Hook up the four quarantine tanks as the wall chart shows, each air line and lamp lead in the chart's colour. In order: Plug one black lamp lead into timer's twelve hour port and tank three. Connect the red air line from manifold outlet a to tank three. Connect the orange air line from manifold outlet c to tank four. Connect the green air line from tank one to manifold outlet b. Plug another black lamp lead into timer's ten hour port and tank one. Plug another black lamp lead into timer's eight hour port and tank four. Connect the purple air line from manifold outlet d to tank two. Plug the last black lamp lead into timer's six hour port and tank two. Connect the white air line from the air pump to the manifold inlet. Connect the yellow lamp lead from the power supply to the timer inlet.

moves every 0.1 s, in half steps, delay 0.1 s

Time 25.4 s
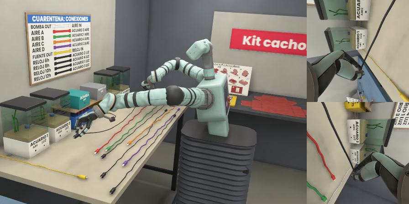C517 R500632745523571567406499533000t512532604i514547606m505537556e553585769 L427632539476571433594500467000t513469604i514453605m505463556e530582543

R528486543 L533486554
R536484557 L541482573t500496499
R541482571i501494498m500500501 L545480587i501504499
R544480576 L548478592t501494499i501505498m500500499
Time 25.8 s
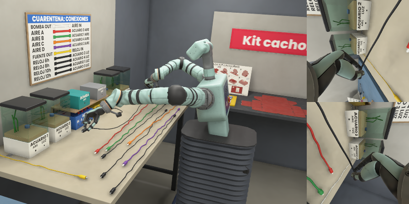C517 R507629757523571567406499533000t512532604i514547606m505537556e565585778 L435629554476571433594500467000t513468604i514453605m505463556e532581542

R546478576t501507498i501493498e579510546 L548480592i501506498m500499498
R548476577t501508498i501492498m500500499e582512541 L546482591t501493498i501507498
R548476577t501509497i501491497m500500498e586502533 L546482591t501492497i501508497m500500498
R546474575500498500500t501510497 L546480593m500500498
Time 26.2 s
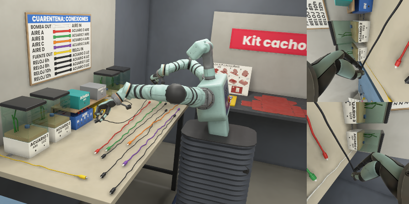C517 R517625774523571567406499533000t512532604i513547606m505537556e584586787 L446626574476571433594500467000t513468604i514454605m505462555e530580543

R546468568500494500500t501511497i502489496m500500498 L546480593t501492497
R540460544500484500500i502490496m500500498 L547482593501504498500
R527456514500476500500 L548482592501508498500e460488535
R507466475500472500500i502489496m500501498 L546482591500516500500e464484536
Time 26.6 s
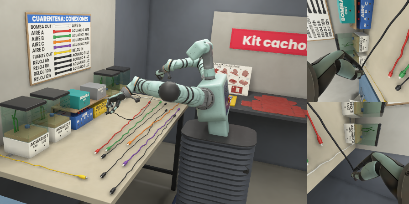C517 R524618784517571568403499525000t512532605i514547606m505537554e600584790 L454623592475571434593500464000t513467604i514454605m505462553e524580547

R487478447500470500500 L544482590500524500500
R477486438500468500500t501510497i501490497 L544484590501530498500
R477490438498468499500t501511496i501489496 L544484592501532498500
R477494438498468499500 L544484592502534499500
